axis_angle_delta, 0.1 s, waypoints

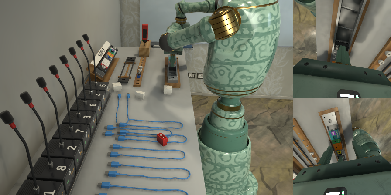R 380 -299 971, 0 1 -100, -95 -31 0, 63. L 376 -154 866, 0 0 -100, 95 31 0, 0. Base. Camera -71 1377 1474, 33 -82 -47, -93 -38 1

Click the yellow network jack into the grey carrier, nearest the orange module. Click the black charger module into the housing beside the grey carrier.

right position: 0.1 0.1 0.1; rotation: -0.93 -0.37 0.09 0.7
left position: 0.0 0.0 1.3; rotation: -0.58 0.80 0.16 0.4
base: 0.0 0.0 0.0
